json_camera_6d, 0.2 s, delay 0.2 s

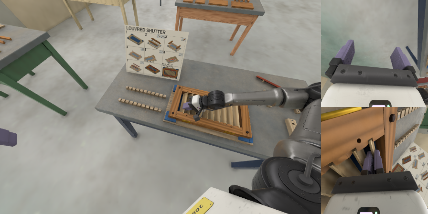R 150 -1 640, -68 18 71, -68 -53 -51, 5. L -457 113 279, 0 50 86, 84 -47 27, 94. Base. Head -33 60. Camera 588, 0 -50 -87
{"right": {"position": [0.150, -0.001, 0.640], "rotation": [-0.283, 0.831, -0.479, -0.679, -0.526, -0.511], "gripper": 0.005}, "left": {"position": [-0.457, 0.113, 0.279], "rotation": [-0.547, -0.723, 0.421, 0.837, -0.473, 0.274], "gripper": 0.094}, "base": [0.000, 0.000, 0.000], "head": [-0.577, 1.046]}

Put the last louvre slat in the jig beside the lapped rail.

{"right": {"position": [0.150, -0.001, 0.640], "rotation": [-0.283, 0.832, -0.478, -0.679, -0.525, -0.512], "gripper": 0.020}, "left": {"position": [-0.457, 0.113, 0.279], "rotation": [-0.547, -0.723, 0.421, 0.837, -0.473, 0.274], "gripper": 0.094}, "base": [0.000, 0.000, 0.000], "head": [-0.576, 1.046]}
